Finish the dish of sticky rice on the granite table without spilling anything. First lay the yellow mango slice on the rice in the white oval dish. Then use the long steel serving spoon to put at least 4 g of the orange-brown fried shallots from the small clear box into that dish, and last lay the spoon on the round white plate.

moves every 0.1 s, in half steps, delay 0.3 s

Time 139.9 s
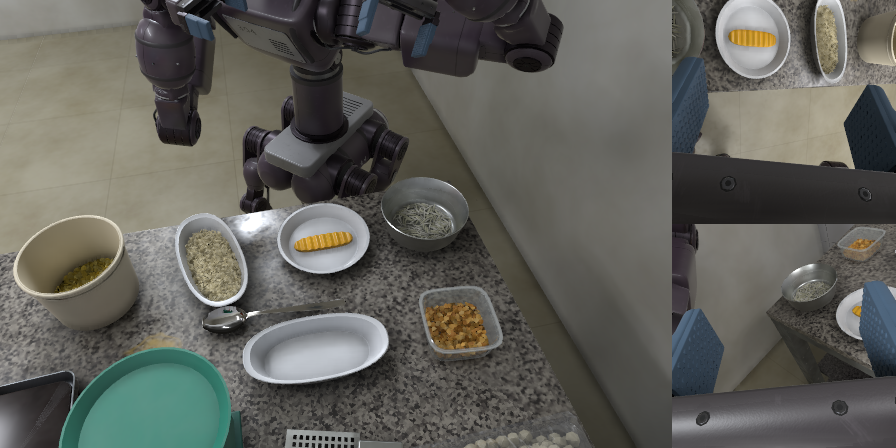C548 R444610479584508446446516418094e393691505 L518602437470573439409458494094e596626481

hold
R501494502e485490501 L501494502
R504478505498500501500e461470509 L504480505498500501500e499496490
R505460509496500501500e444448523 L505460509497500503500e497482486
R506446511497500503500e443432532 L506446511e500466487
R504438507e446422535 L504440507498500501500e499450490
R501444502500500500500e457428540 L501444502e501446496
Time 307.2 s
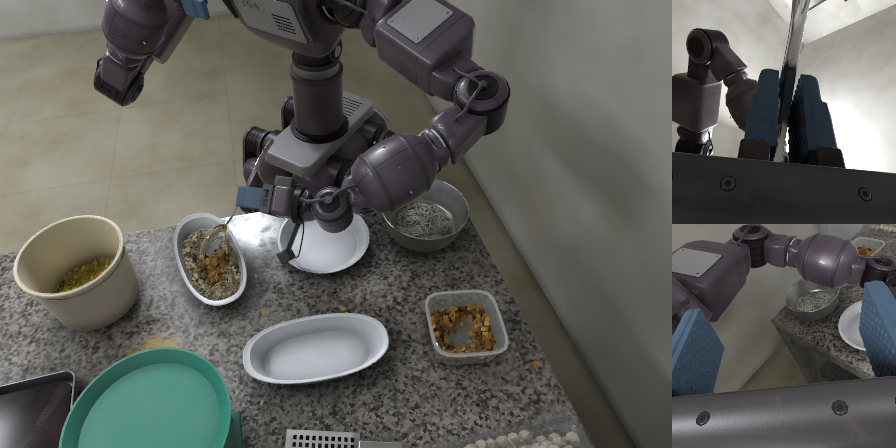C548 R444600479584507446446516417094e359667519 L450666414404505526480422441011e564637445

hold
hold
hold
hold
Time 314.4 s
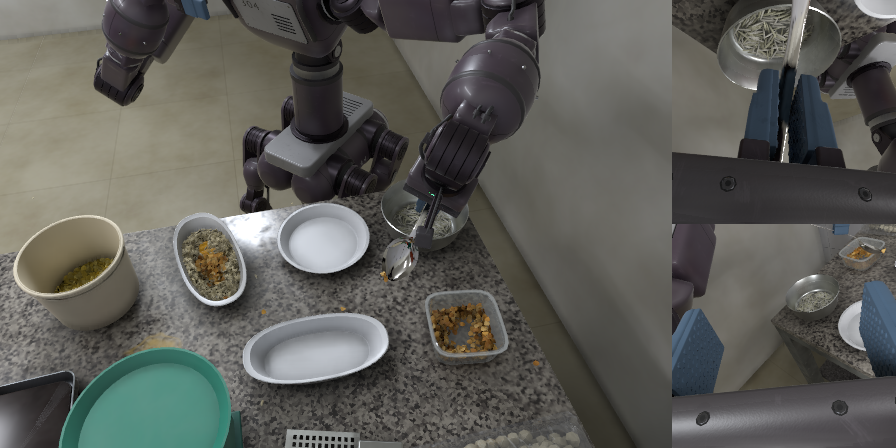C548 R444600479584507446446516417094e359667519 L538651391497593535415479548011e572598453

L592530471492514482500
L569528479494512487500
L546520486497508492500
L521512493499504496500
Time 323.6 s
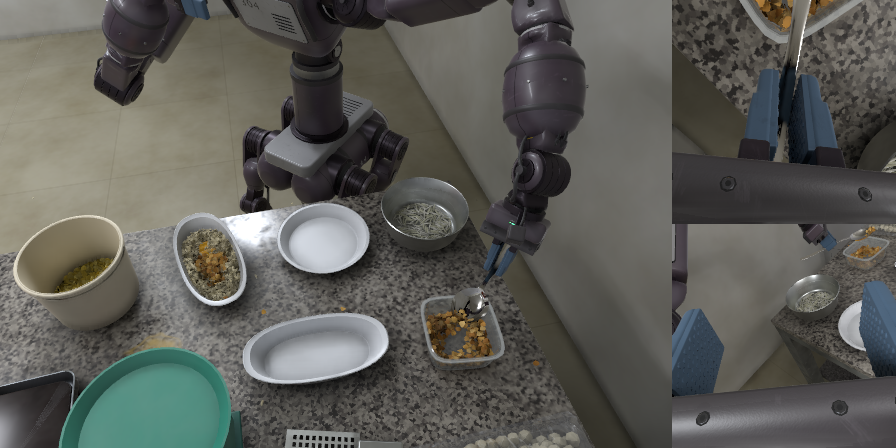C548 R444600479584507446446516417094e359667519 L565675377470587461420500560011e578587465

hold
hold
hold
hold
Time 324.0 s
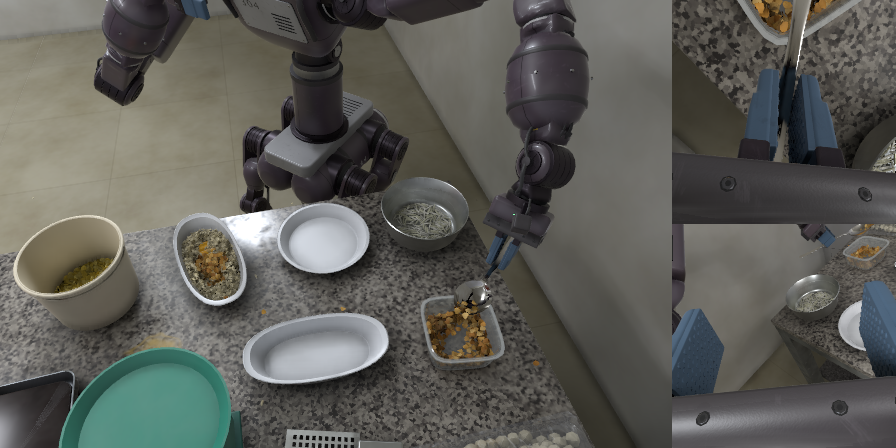C548 R444600479584507446446517417094e359667519 L566672377468585458420500560011e579584467

hold
hold
hold
hold
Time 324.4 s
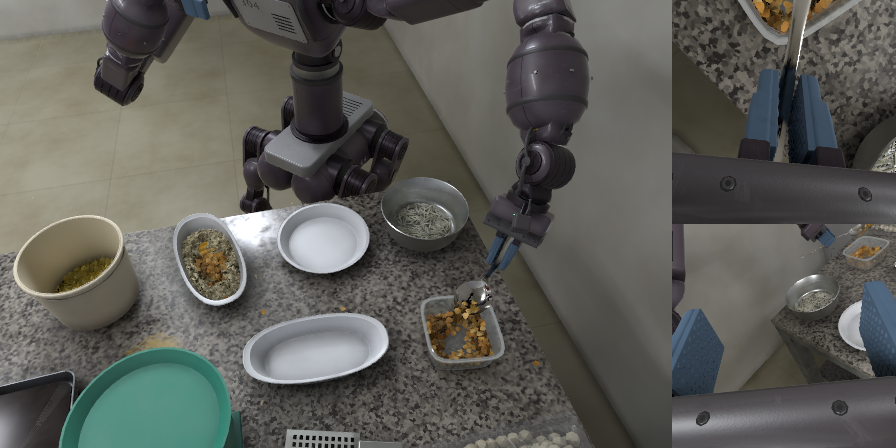C548 R444600479584507446446516417094e359667519 L566672377469585458420500560011e579584467

hold
hold
hold
hold
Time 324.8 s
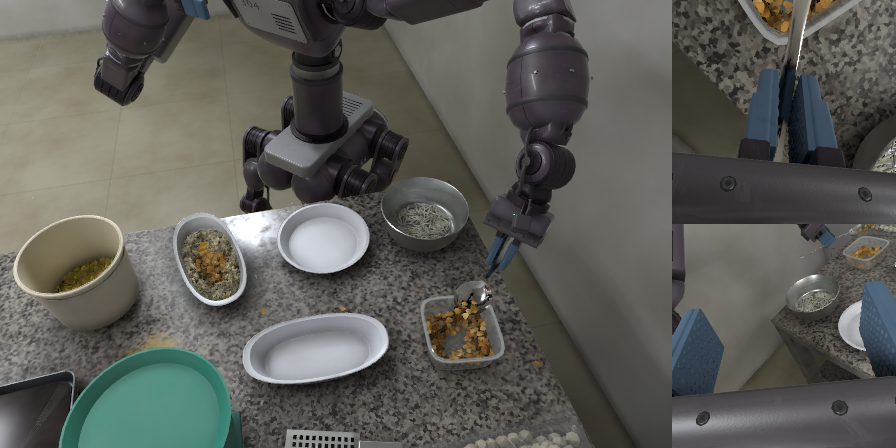C548 R444600479584507446446516417094e359667519 L566672377469585458420500560011e579584467

hold
hold
hold
hold
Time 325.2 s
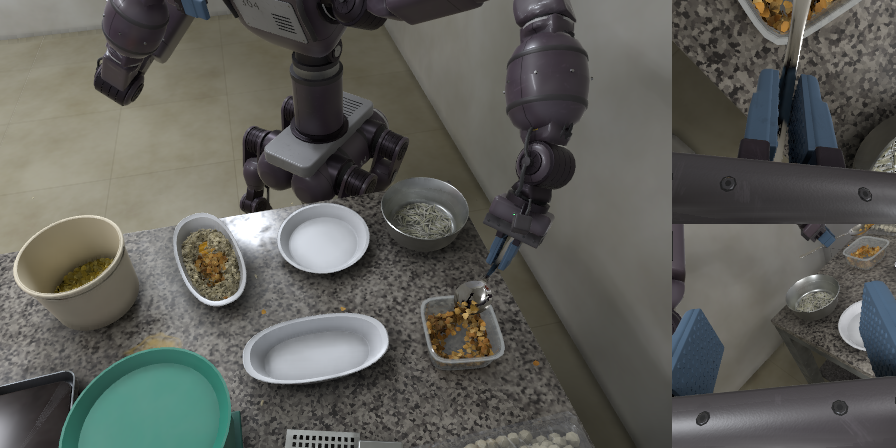C548 R444600479584507446446516417094e359667519 L566672377469585458420500560011e579584467

hold
hold
hold
hold
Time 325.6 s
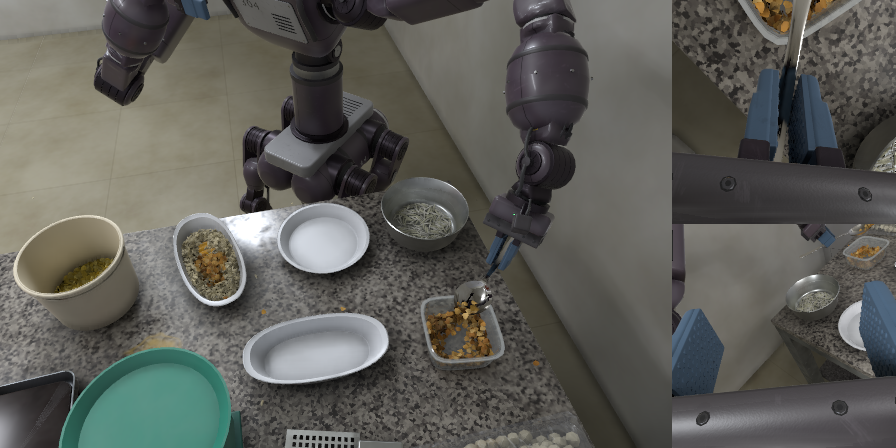C548 R444600479584507446446516417094e359667519 L566672377469585458420500560011e579584467

hold
hold
hold
hold
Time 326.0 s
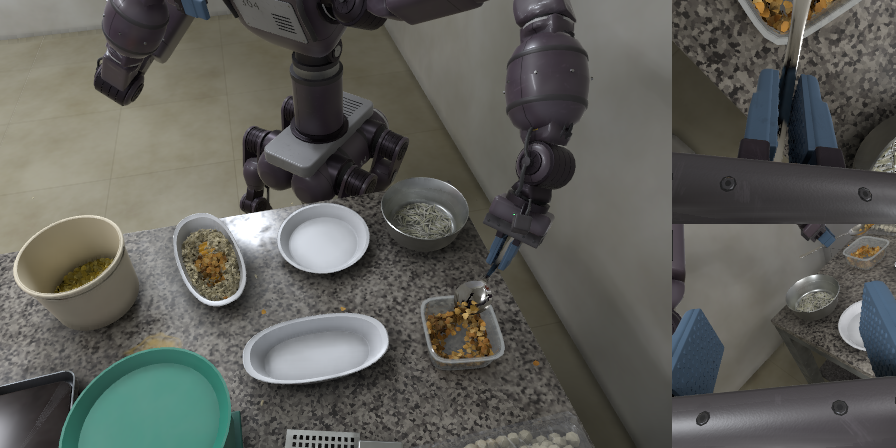C548 R444600479584507446446516417094e359667519 L566672377469585458420500560011e579584467

hold
hold
hold
hold
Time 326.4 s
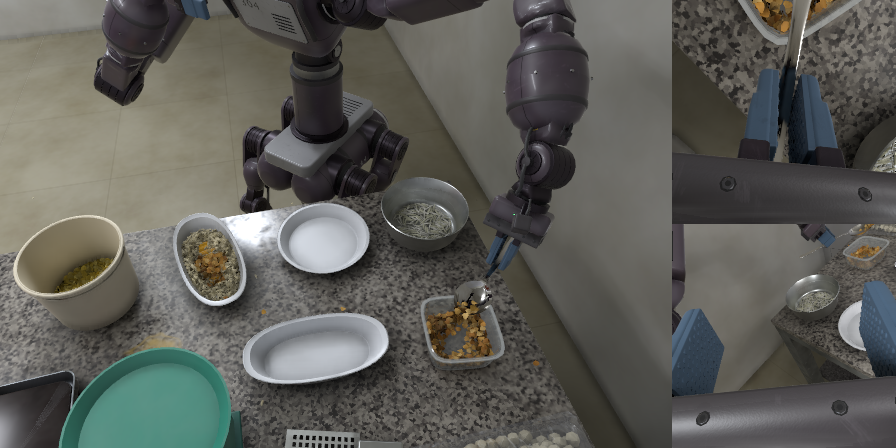C548 R444600479584507446446516417094e359667519 L566672377469585458420500560011e579584467

hold
hold
hold
hold
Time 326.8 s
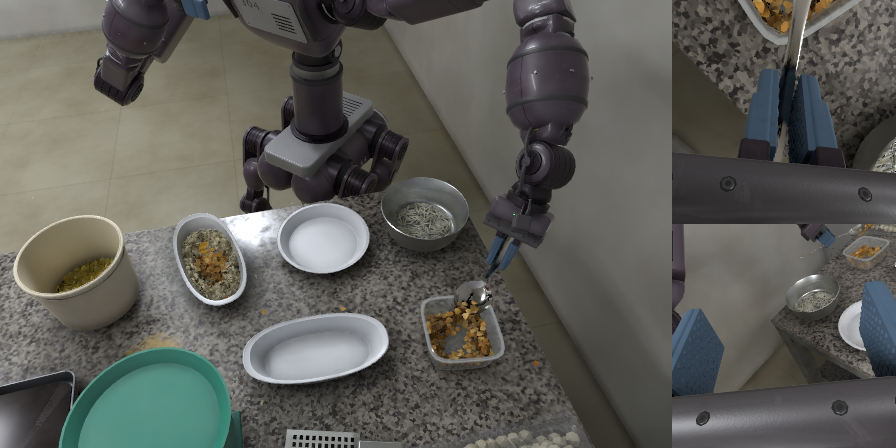C548 R444600479584507446446516417094e359667519 L566672377469585458420500560011e579584467

hold
hold
hold
hold
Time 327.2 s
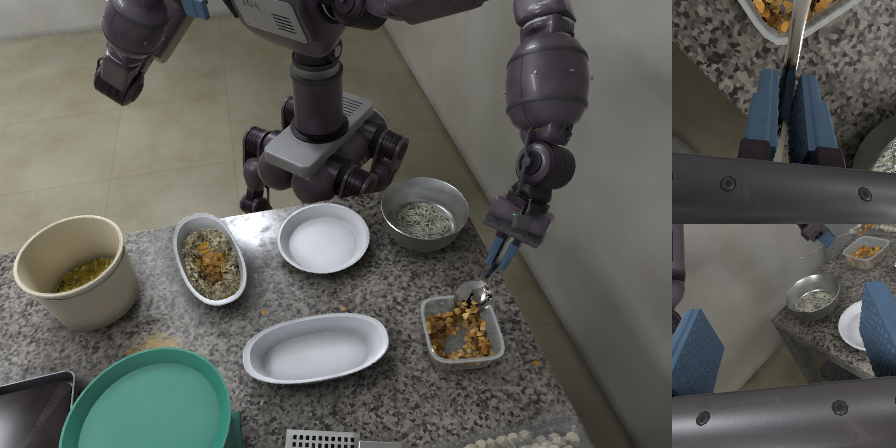C548 R444600479584507446446516417094e359667519 L566672377469585458420500560011e579584467

hold
hold
hold
hold
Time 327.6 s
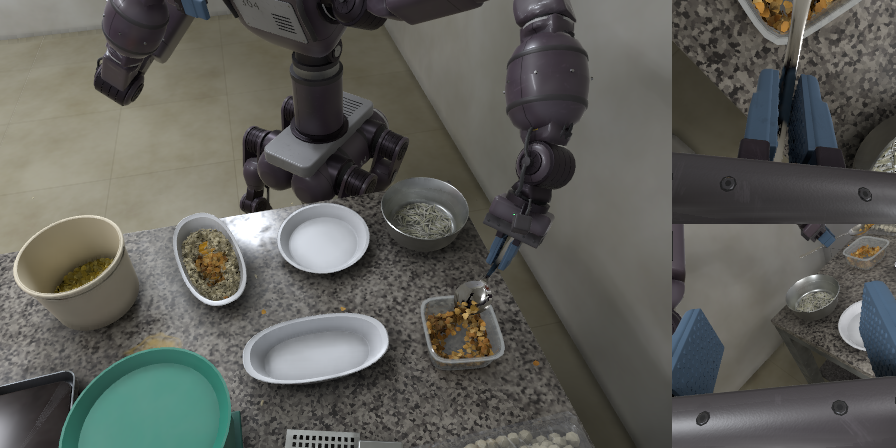C548 R444600479584507446446516417094e359667519 L566672377469585458420500560011e579584467

hold
hold
hold
hold
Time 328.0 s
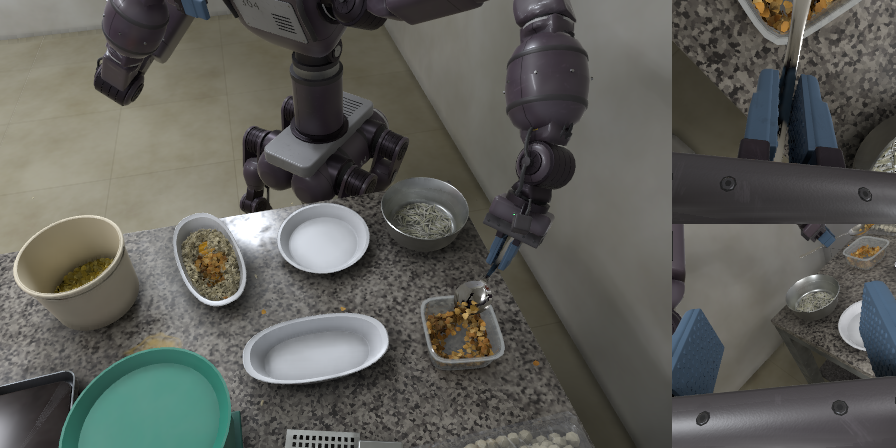C548 R444600479584507446446516417094e359667519 L566672377469585458420500560011e579584467

hold
hold
hold
hold
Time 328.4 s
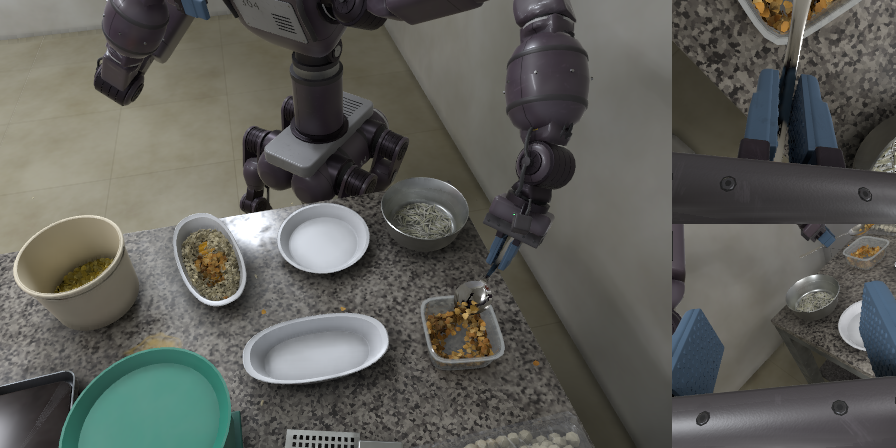C548 R444600479584507446446516417094e359667519 L566672377469585458420500560011e579584467

hold
hold
hold
hold
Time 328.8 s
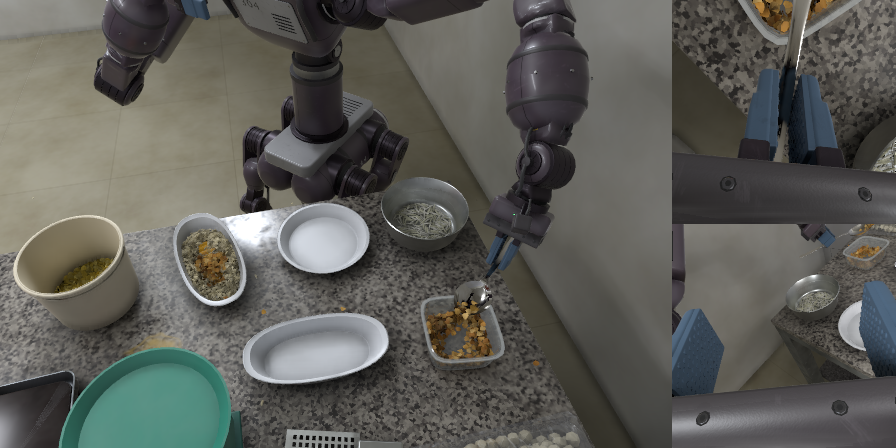C548 R444600479584507446446516417094e359667519 L566672377469585458420500560011e579584467

hold
hold
hold
hold
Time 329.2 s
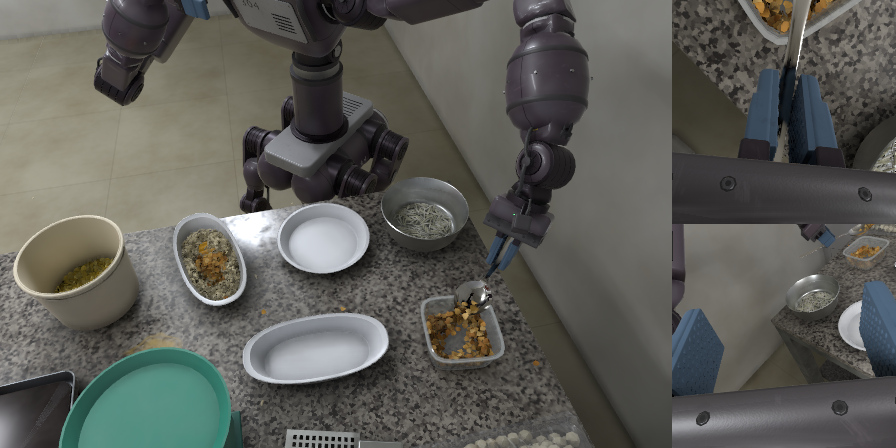C548 R444600479584507446446516417094e359667519 L566672377469585458420500560011e579584467

hold
hold
hold
hold
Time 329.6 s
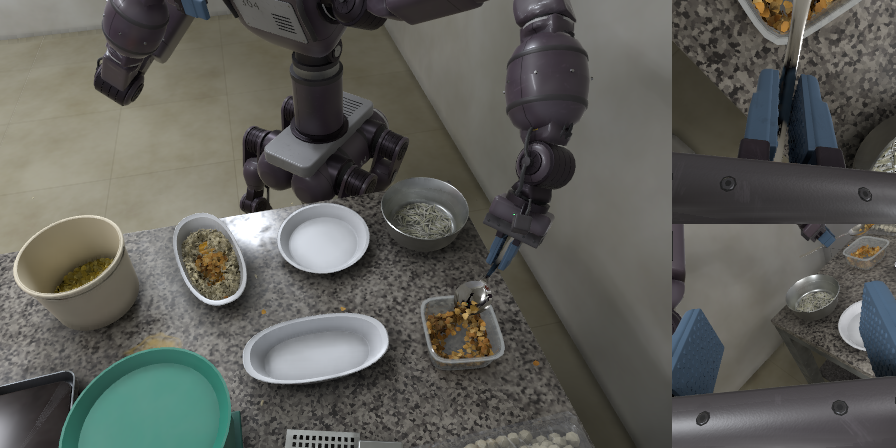C548 R444600479584507446446516417094e359667519 L566672377469585458420500560011e579584467

hold
hold
hold
hold
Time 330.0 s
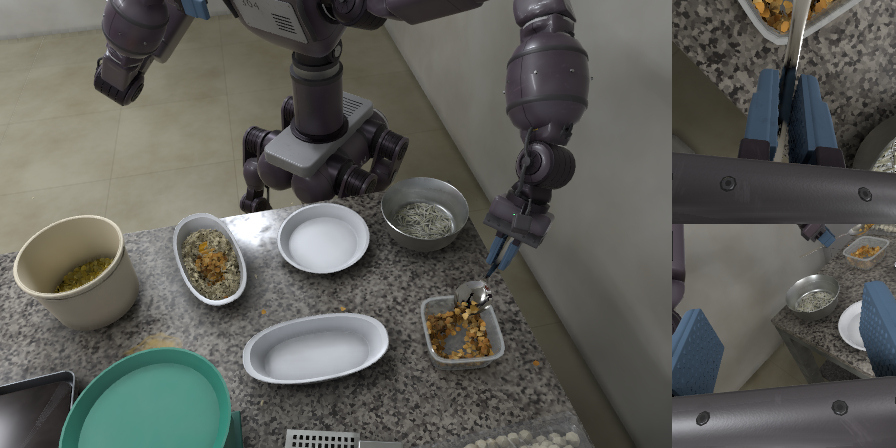C548 R444600479584507446446516417094e359667519 L566672377469585458420500560011e579584467

hold
hold
hold
hold
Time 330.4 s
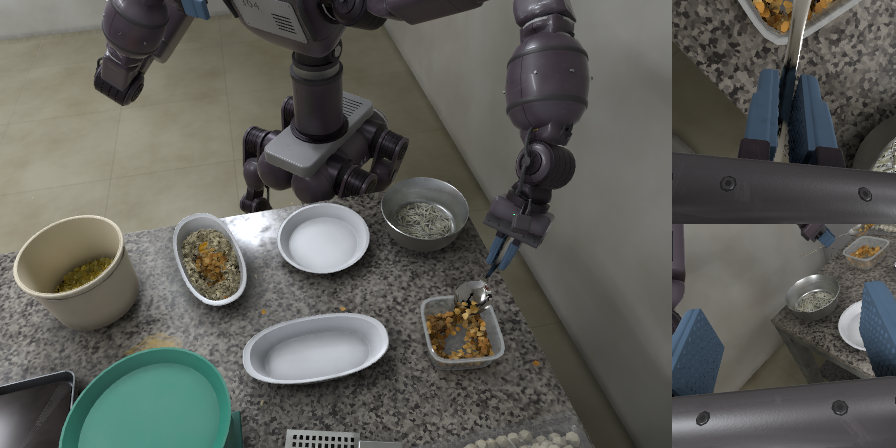C548 R444600479584507446446516417094e359667519 L566672377469585458420500560011e579584467

hold
hold
hold
hold
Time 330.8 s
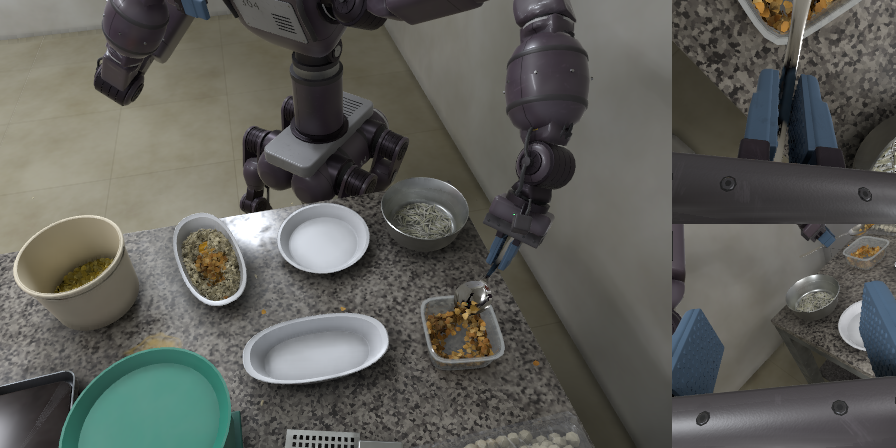C548 R444600479584507446446516417094e359667519 L566672377469585458420500560011e579584467

hold
hold
hold
hold
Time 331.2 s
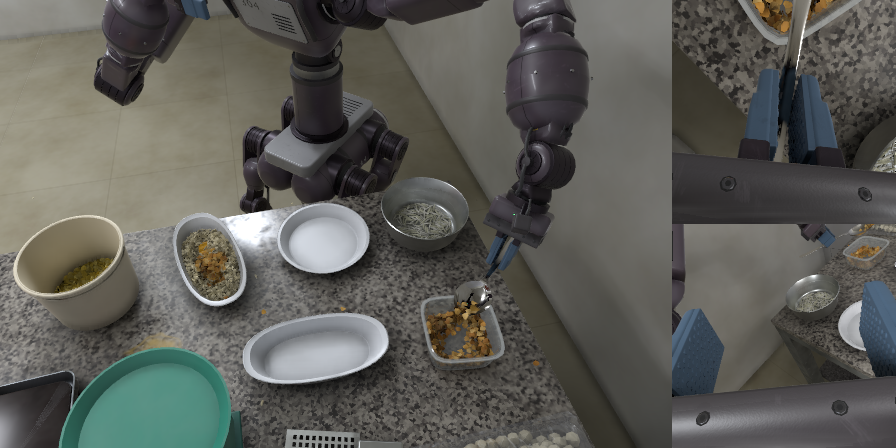C548 R444600479584507446446516417094e359667519 L566672377469585458420500560011e579584467

hold
hold
hold
hold
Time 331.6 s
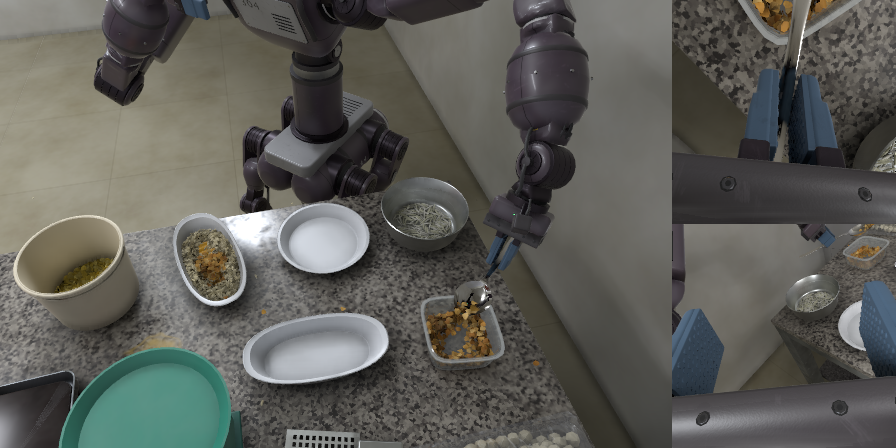C548 R444600479584507446446516417094e359667519 L566672377469585458420500560011e579584467

hold
hold
hold
L511496496500508494500
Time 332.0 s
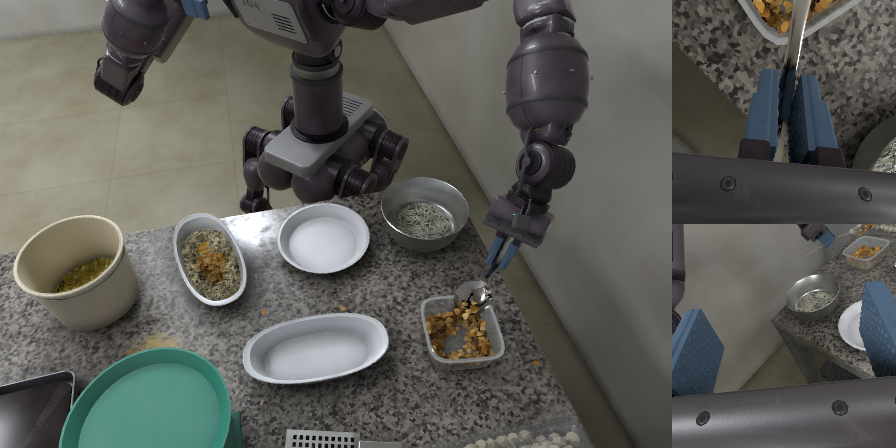C548 R444600479584507446446516417094e359667519 L566672377469585458420500560011e579584467

L520494489502516487500
L530490481504524482500
L534488476505530477500
L540484467507538470500
